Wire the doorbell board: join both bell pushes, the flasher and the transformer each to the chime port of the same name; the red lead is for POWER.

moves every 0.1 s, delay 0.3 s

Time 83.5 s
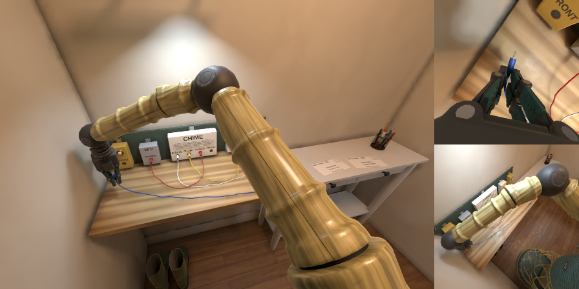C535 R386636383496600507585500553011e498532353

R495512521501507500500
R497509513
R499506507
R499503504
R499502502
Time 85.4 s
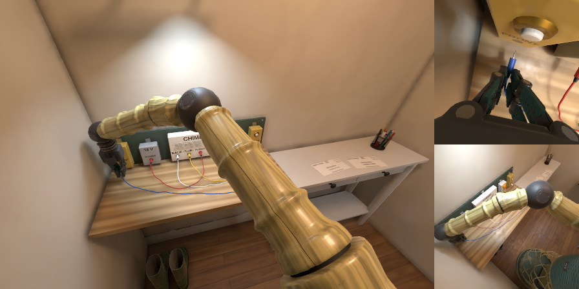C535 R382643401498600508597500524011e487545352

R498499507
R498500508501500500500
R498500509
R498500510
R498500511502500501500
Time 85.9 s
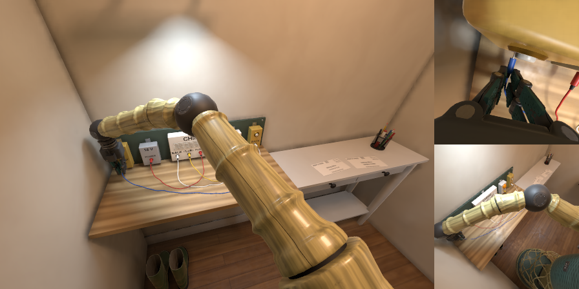C535 R380643405498600508597500524011e485548352

R498500509
R498500509
hold
hold
hold
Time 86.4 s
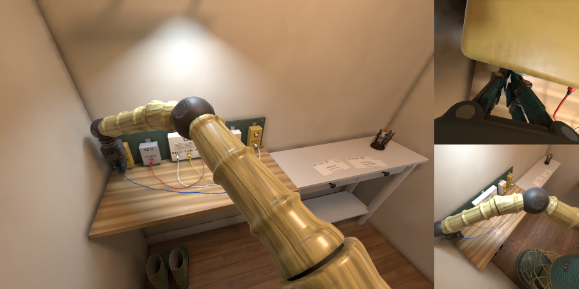C535 R379643408498600509597499524011e483550352

R500500503501500501500e503501503
R501500500500500500500
R501500499
hold
hold
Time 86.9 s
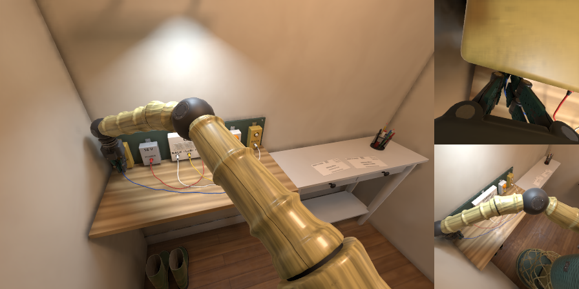C535 R379643408498600509597500524011e484551352

R501500499500500500517
hold
hold
hold
hold
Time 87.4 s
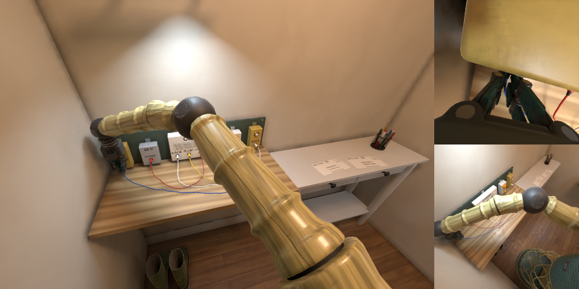C535 R380643408498600509597500525011e484550352

hold
R504489494
R511479488500501500500
R529475485500502500500
R546480484500504500540e546458509
R559488487499509500540e553459509
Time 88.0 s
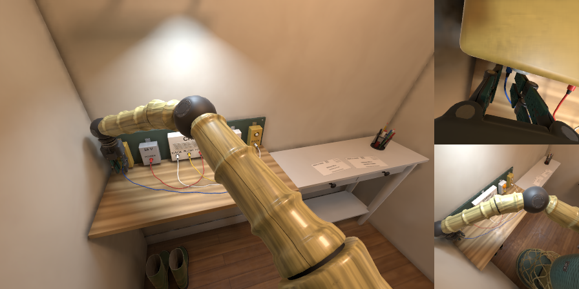C535 R380641406498600508597499524028e485548352

R564496489499514500536e552463506
R566499490499518500500e549465502
R566499490499521499500e546466497
R566499490499522499500e543468494
R566499490499523499500e542469492
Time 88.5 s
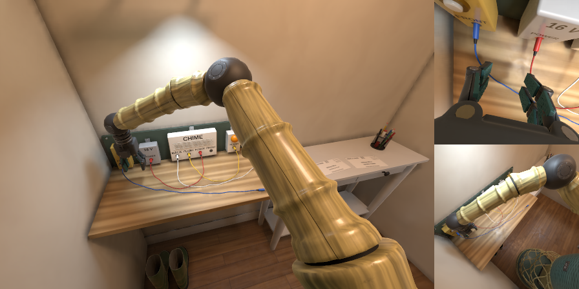C535 R405633399499600510599500511069e508526355

R566499490499523499500e540471490
R566499490500523499500e539472488
R566499490500523499500e538474487
R566499491499523499500e537475485
R566500491499523499500e536477484
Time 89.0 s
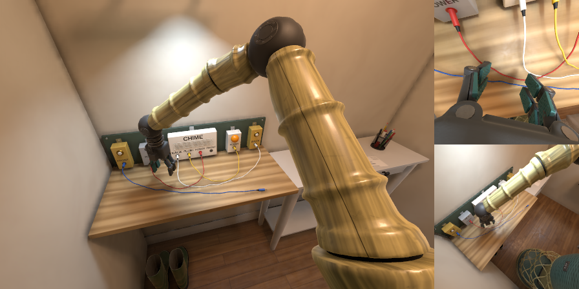C535 R441633394502600509596500471070e532508351

R565499490500523499500e535479483
R565499490500523499500e535480482
R566499490499523499500e534482481
R566499491499523499500e533483480
R566499491500522499500e533484480
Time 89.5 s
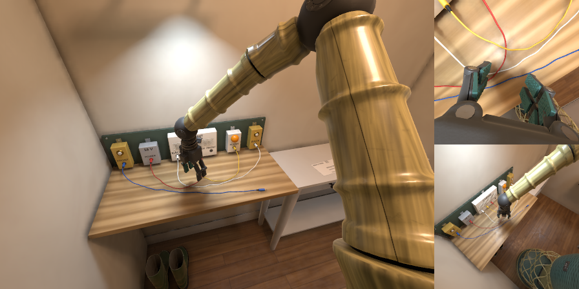C535 R477632389506600507574501433070e553494343

R565500491500521499500e534486480
R565501491500519499500e533489481
R560507491500515499500e530494485
R554513492500510499500e524499491
R541518494500505499500e515504497
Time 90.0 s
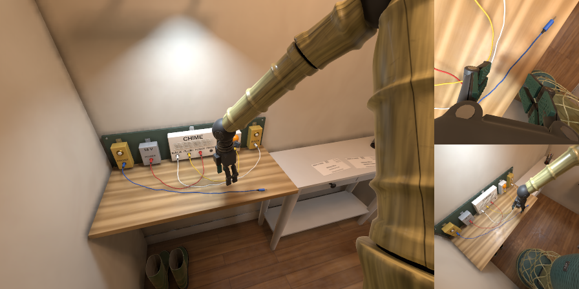C535 R513632383508600504541500409070e572486332

R528518496500502499500e507505502
R518515497e502505505
R510510498e499503504
R505506499
hold
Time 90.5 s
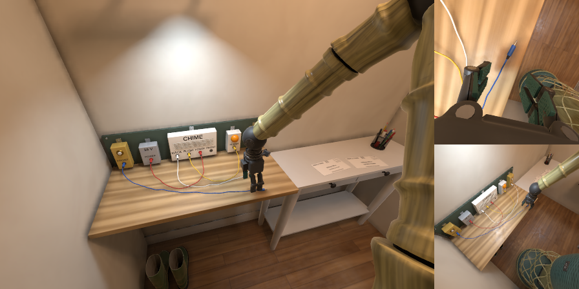C535 R538639379508600503525500403070e584485328

R500500500
hold
hold
R503511506499508499460
R505521512499515499500
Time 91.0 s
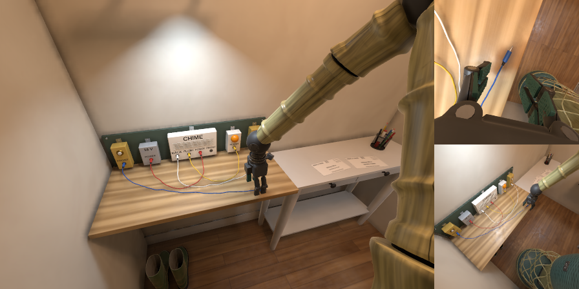C535 R541643379509600503525500403070e585486329

R505524513500514500500e488514518
R504520508500510500500e491512514
R502513502e493508510
R499507500501501500500e495504506
R499504500
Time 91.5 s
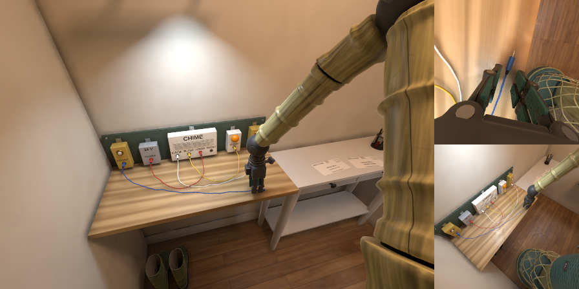C535 R543651383510600500508499400030e580490334

R500503500500500500470
hold
hold
hold
R499502498
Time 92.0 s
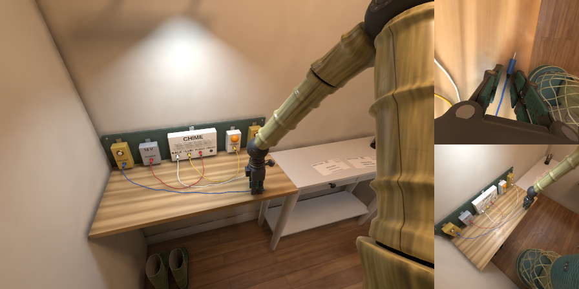C535 R544654384510600501505500400019e578493338

hold
hold
R499490502
R497476508499497500500
R492465518500488500500e522494487
R488462525500478500500e526499490
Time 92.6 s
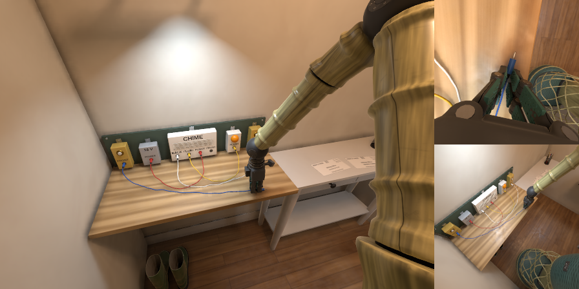C535 R543654384510599500505500400011e579492337

R484472530500472500500e521507498
R482483532500469500500e515514507
R480492533500467500500e510519513
R478497533500467501500e507522517
R477500531501467501500e504523518
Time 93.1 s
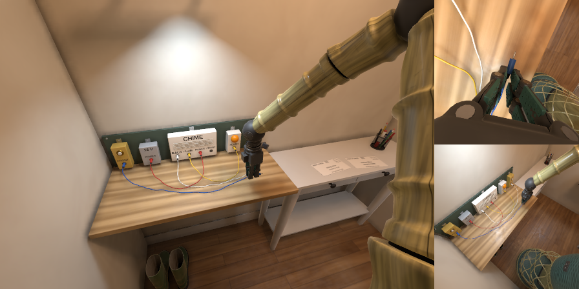C535 R538638394510599503533499406011e588492333

R475500529501467501500e502522518
R472500526501467500500e498522518
R468500523501468500500e495521517
R465500518500468501500
R463500513500467501500
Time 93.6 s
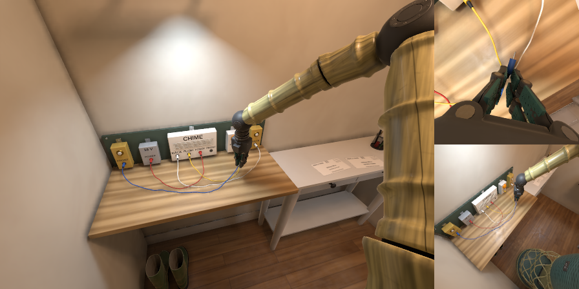C535 R527636412506600507582499443011e591504342

R460502509500468500500e487517516
R459504508501470500500e485519517
R465509511501478501500e483519516
R475513515500487501500
R485513514
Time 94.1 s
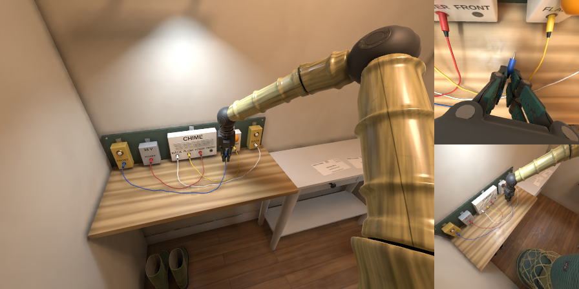C535 R507636421501600509600499501011e586515351

R493510510
R497505506501500500500
R499503503
hold
R499501501
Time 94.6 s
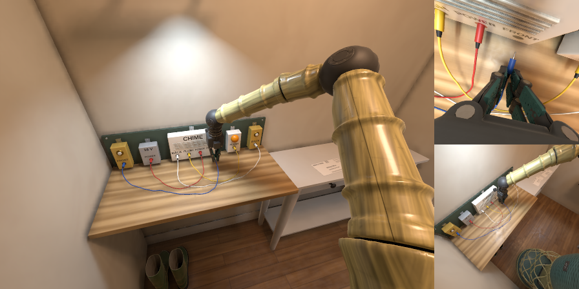C535 R495642428498600509597500524011e578523358

hold
hold
hold
R498499504
R496498509
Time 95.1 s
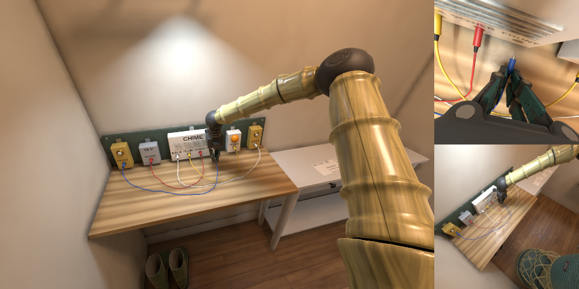C535 R495643429498600510597499524011e576524359

R496499509
R498500506
R499500506
R498499507
R497500508
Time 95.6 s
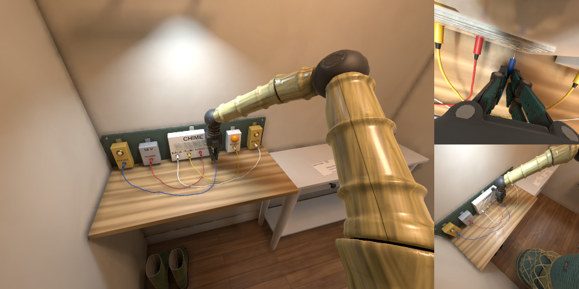C535 R494643432498600509597499524011e575525360

R497500509501500501500e500506503
R498500510502500501500e500505502
R498500511e498504502
R498499509
R498499509
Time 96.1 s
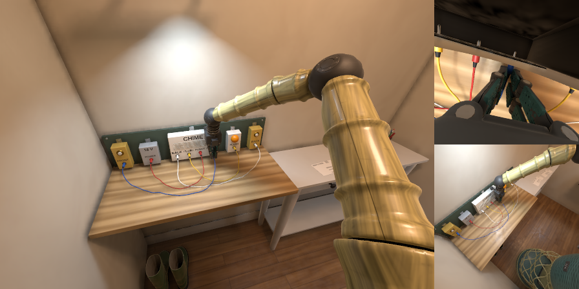C535 R493643436498600509597500524011e573527361

hold
hold
hold
R499499503
R500499499500500500500
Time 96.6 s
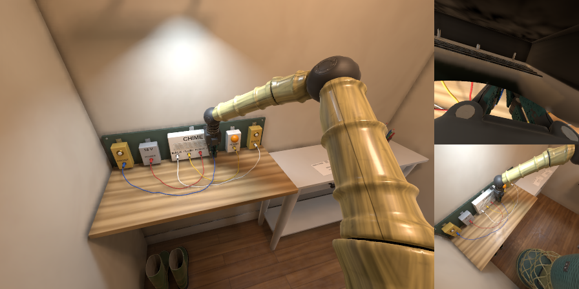C535 R492642437498600509597500524011e573528362

hold
R500499499
hold
hold
R500499499500500500517
hold
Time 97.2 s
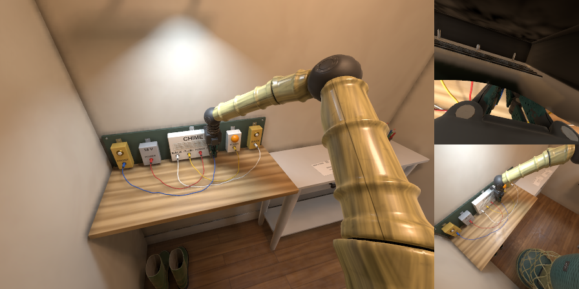C535 R492642437498600510597500524011e573527361

hold
hold
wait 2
R501490495
R502479489
R504468479e515478486
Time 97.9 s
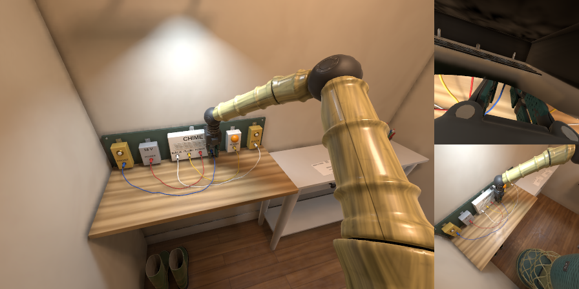C535 R492642437498600509597500524028e573527361

R507463471500500500532e521474481
R508463467e522472479
R508466466e520474479
R507473470499500499500e517479481
R506479476e513485485
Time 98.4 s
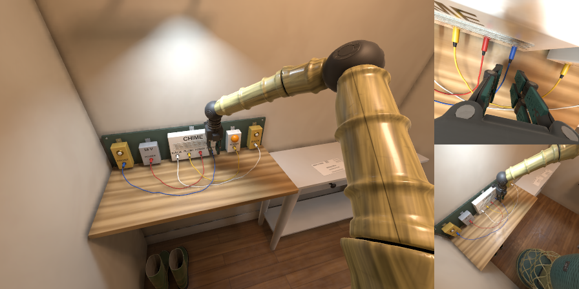C535 R495630428498599510597500524030e579518355

R504485484
R502490489
R501495493
R500497496
R500499499
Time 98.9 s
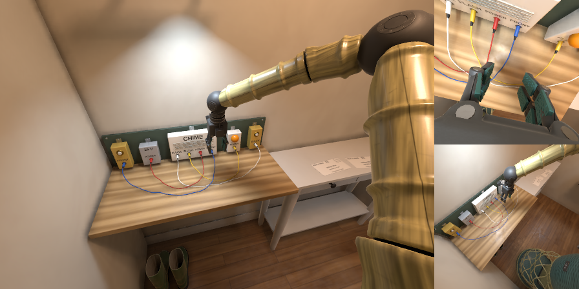C535 R498616414498599510597499524060e588507346

hold
hold
hold
hold
hold
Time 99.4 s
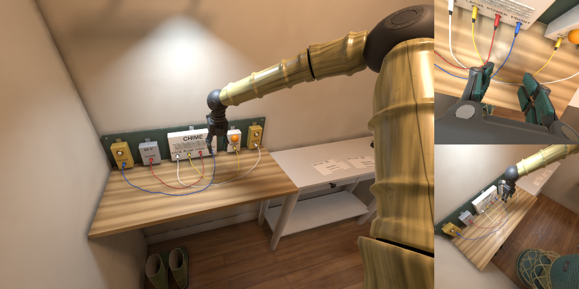C535 R498615412498600510597499524060e589506344

hold
hold
hold
hold
hold
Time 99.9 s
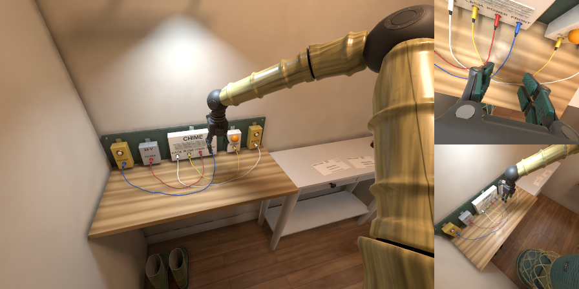C535 R498615412498600509597499524060e589506345

hold
hold
hold
hold
hold
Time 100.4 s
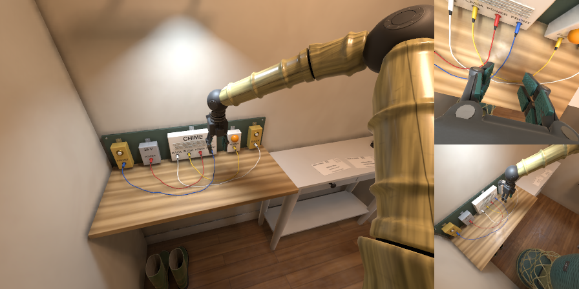C535 R498615412498600509597499524060e589506345

done
